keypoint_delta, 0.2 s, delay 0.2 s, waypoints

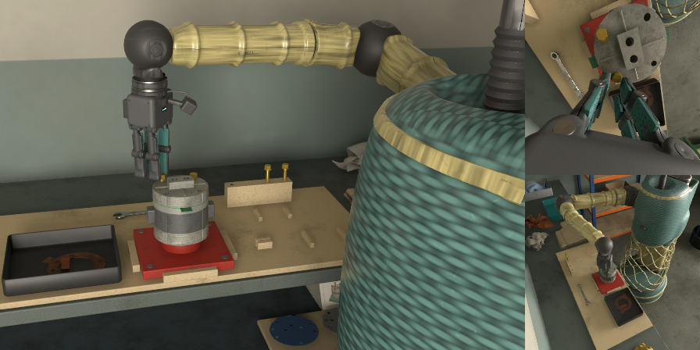R -195 459 1126, -1 100 0, -33 -1 -94, 19. Base. Camera 642, 1 38 92, 100 -3 0

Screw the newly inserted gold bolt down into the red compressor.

R499500489482500489518500510 B500500500
